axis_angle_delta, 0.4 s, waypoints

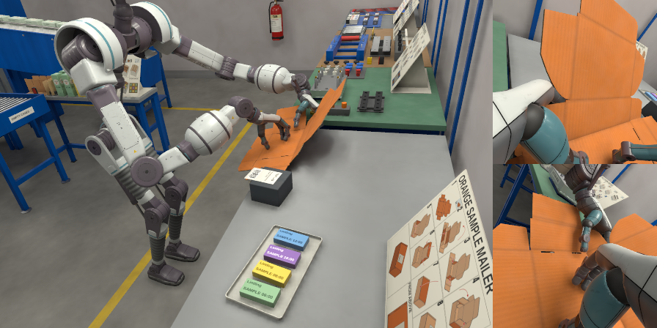R 651 106 825, 21 2 -98, 61 78 15, 66, tips 24 15 153, 30 101 154, 6 101 154. L 754 222 851, -24 -79 -57, -97 23 9, 50, tips 21 -23 153, 30 -94 154, 6 -93 154. Base. Camera 1088 -1250 1565, -34 79 -51, 93 34 -10

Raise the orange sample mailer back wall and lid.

right position: 0.5 -0.1 -1.1; rotation: -0.07 1.00 -0.05 11.4; gripper: 6.6; thumb: -0.1 0.2 0.0; index: 0.0 0.2 0.1; middle: 0.0 0.3 0.2
left position: -0.4 -0.1 -2.4; rotation: 0.03 -1.00 0.00 12.3; gripper: 4.9; thumb: 0.0 0.0 0.0; index: 0.0 0.1 0.1; middle: 0.0 0.0 0.0
base: 0.0 0.0 0.0
